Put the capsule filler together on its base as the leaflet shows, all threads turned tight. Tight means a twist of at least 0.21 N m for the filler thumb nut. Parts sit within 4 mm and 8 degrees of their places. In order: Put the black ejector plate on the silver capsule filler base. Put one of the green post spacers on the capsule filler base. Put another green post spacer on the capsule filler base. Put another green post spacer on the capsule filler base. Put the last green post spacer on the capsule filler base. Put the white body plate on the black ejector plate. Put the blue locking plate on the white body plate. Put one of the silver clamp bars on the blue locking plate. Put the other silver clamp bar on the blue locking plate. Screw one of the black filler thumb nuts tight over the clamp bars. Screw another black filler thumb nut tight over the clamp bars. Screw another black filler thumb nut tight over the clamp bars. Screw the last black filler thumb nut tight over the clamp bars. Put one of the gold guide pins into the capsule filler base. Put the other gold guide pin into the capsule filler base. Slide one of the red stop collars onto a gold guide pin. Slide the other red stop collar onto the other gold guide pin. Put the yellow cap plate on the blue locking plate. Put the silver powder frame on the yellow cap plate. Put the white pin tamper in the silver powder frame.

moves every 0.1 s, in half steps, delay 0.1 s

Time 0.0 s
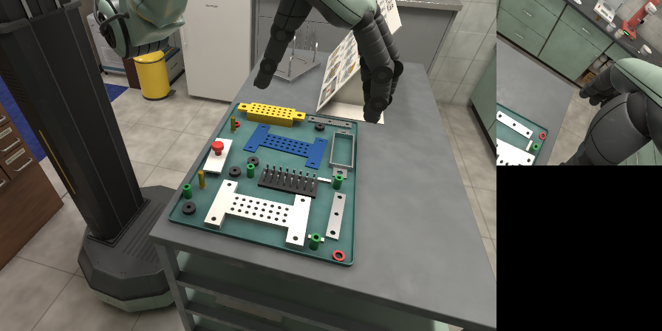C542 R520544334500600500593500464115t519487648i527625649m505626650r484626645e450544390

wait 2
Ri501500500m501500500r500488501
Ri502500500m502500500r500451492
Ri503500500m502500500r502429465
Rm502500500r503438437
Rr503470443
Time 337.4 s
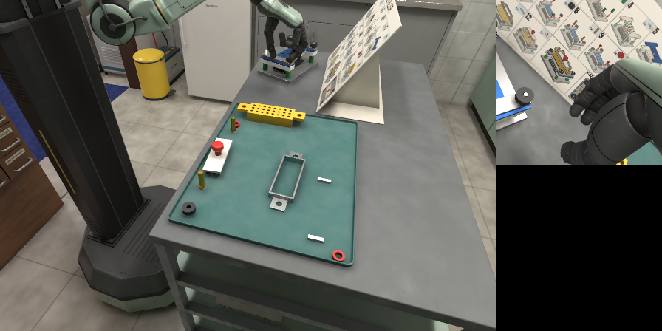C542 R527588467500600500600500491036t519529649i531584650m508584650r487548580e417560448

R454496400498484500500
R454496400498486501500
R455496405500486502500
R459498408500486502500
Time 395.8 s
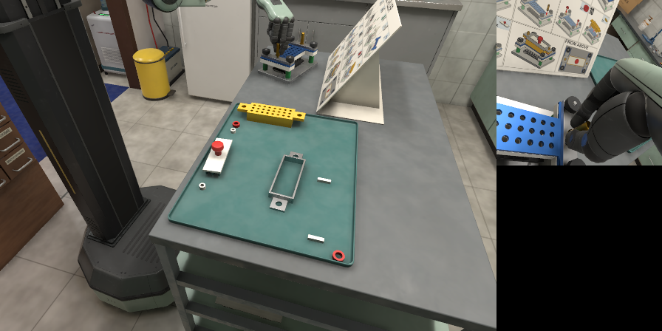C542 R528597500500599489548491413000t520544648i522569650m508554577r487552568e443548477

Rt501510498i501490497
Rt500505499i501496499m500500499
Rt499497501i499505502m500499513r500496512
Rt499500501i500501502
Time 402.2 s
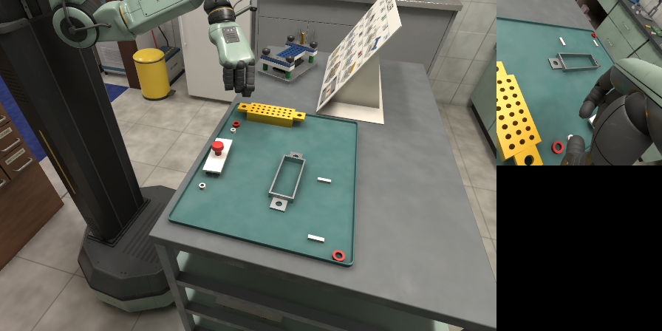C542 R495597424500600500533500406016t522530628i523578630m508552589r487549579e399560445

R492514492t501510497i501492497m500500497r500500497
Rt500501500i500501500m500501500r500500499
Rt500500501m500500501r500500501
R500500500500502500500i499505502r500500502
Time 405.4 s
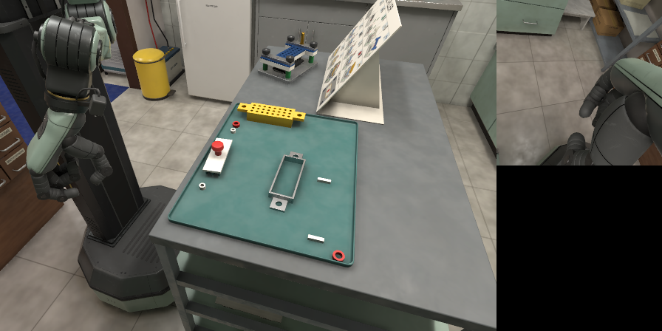C542 R421608350525597506415525453013t522534629i523579631m508552590r487548580e406561445

R435536507505534495500
R439540512505534495500
R445544515507534496500
R452548521509534496500
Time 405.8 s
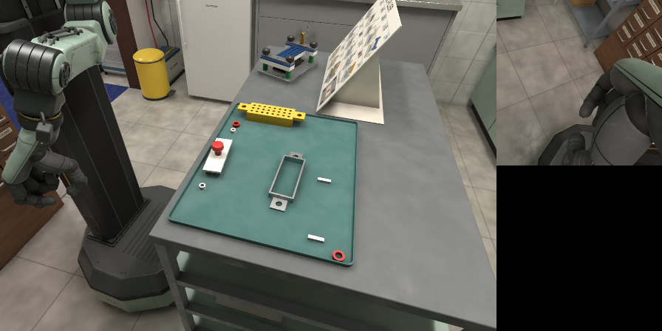C542 R407616352530595504407530478013t522534629i523579631m508552590r487548580e406561445

R459550525509534496500
R466554531510534494500
R471558536510534494500
R479562544511532497500
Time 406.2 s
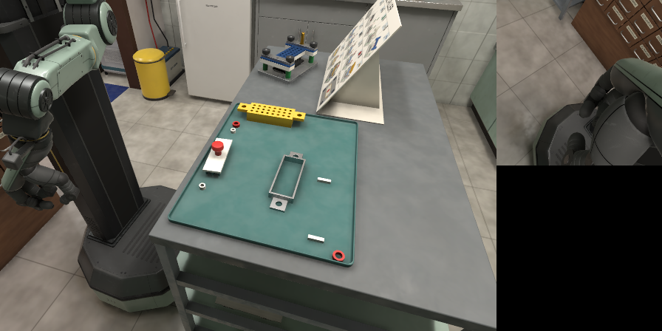C542 R399628358536593502407536505013t522534629i523579631m508552590r487548580e406561445

R486564548513532497500
R495568554514532495500
R502570560515530497500
R508570568516530500500
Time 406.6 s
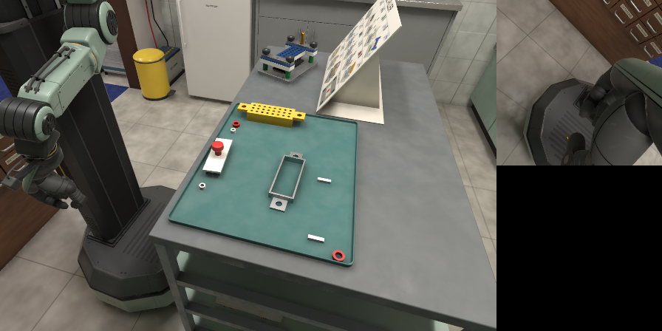C542 R397642369540592502413538531013t522534629i523579631m508552590r487548580e406561447

R514568569518528500500
R518564572518524500500
R521558573518522502500
R521556581517520504500
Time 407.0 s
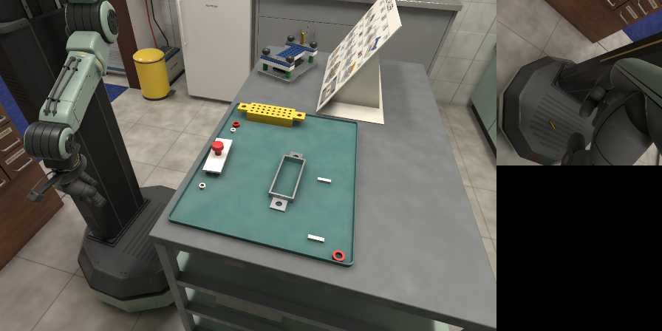C542 R400657385541591506421532553013t522534629i523579631m508552590r487548580e406561448

R521554585519518505500
R520550589519516507500
R518544587518514509500
R515540590518514509500
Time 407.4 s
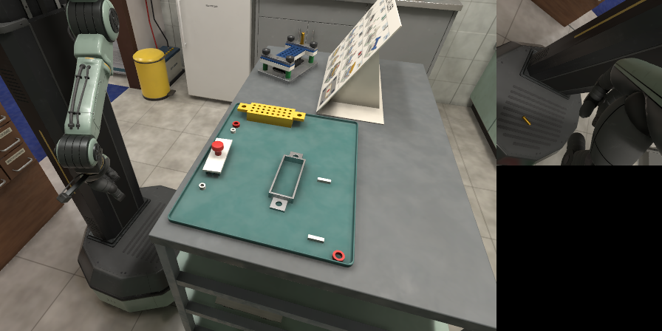C542 R405669404537592513428520567013t522534629i523579631m508552590r487548580e405561450

R510534587518512511500
R506526578516508510500
R503520564512506509500
R499514547509504506500
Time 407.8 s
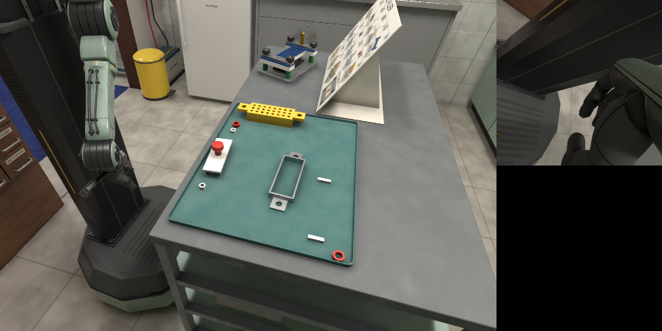C542 R406676422531592522433505574013t522534629i523579631m508552590r487548580e405561451

R498508534507502506500
R500504518
hold
R500500500
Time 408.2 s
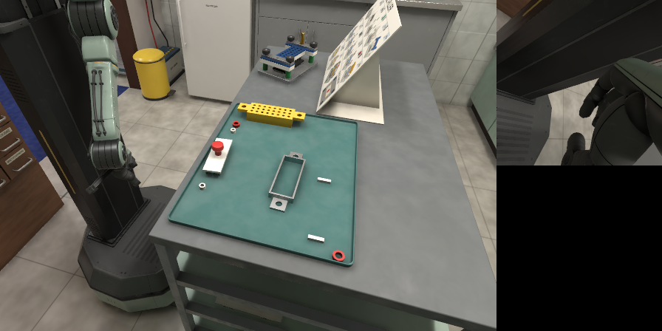C542 R406678429528593525434500575013t522534629i523579631m508552590r487548580e405561452

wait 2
R500504500
R500510500e500510498
R500518500e500522502
R500526500e500530502
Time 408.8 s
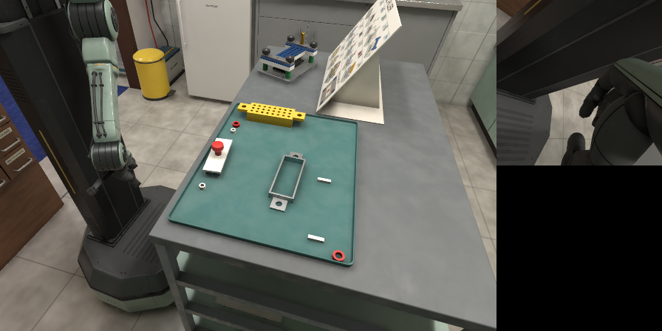C542 R406680429528593525434500575013t522534629i523579631m508552590r487548580e405561452

R500532500e500534502
R500538500e500538498
R500546500e502540492
R500550500e503540488
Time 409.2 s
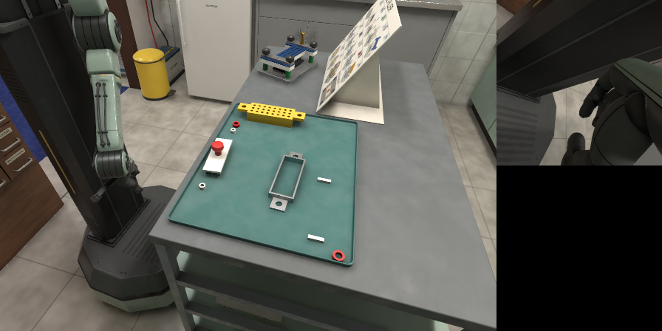C542 R406688429528593525434500575013t522534629i523579631m508552590r487548580e405568452

R500544498e501540494
R500540498e500540498
R500536500e499540504
R500540500e500540500
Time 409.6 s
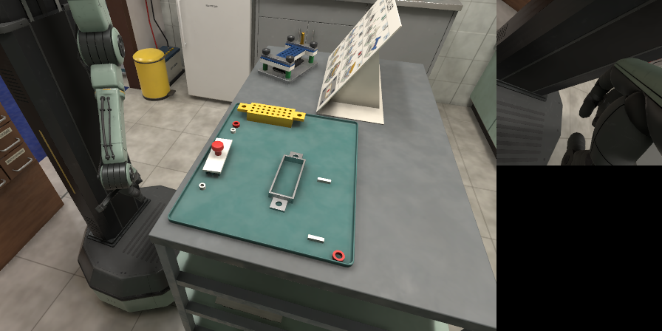C542 R406697429528593525434500575013t522534629i523579631m508552590r487548580e405577450

R500540500e500540500
R500540500e500540500
R500538500e500540502
R500536500e500540502
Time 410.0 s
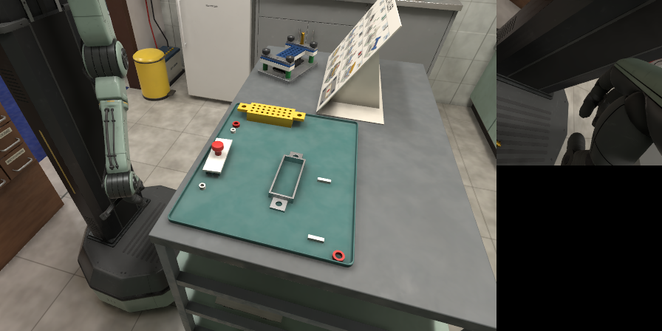C542 R406706429528593525434500575013t522534629i523579631m508552590r487548580e405586450

R500536500e500540502
R500540500e500540498
R500542500e500540498
R500540500e500540500
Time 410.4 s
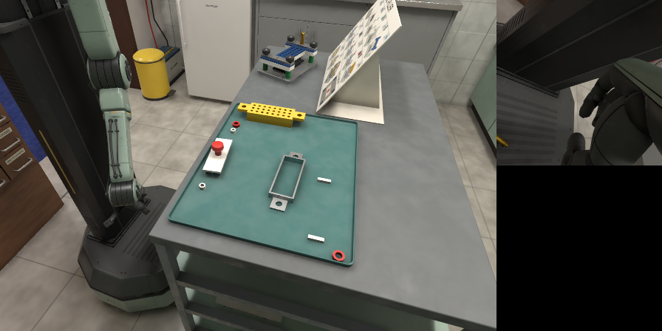C542 R406715429528593525434500575013t522534629i523579631m508552590r487548580e405595450

R500538500e500540502
R500540500e500540498
R500540500e500540498
R500538500e500540500
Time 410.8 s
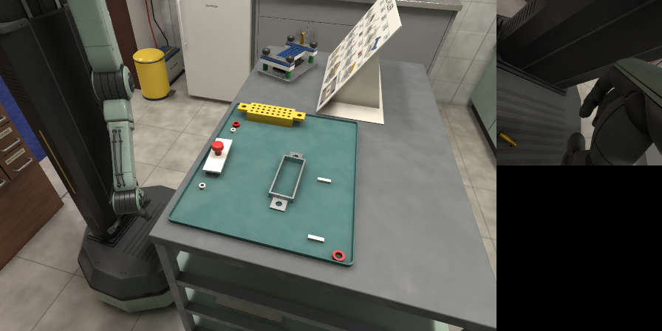C542 R406724429528593525434500575013t522534629i523579631m508552590r487548580e405603450

R500536500e500540502
R500536500e500540502
R500540500e500540500
R500542500e500540498
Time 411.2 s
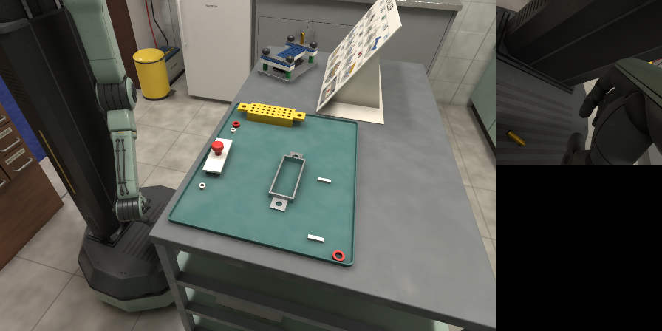C542 R406732429528593525434500575013t522534629i523579631m508552590r487548580e405612451

R500538500e500540500
R500536500e500538502
R500538500e500540500
R500540500e500540500
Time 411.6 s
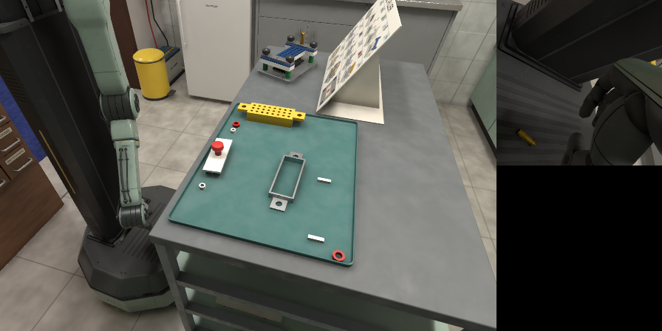C542 R406741429528593525434500575013t522534629i523579631m508552590r487548580e405621450

R500540500e500540500
R500538500e500540500
R500538500e500540502
R500540500e500540500
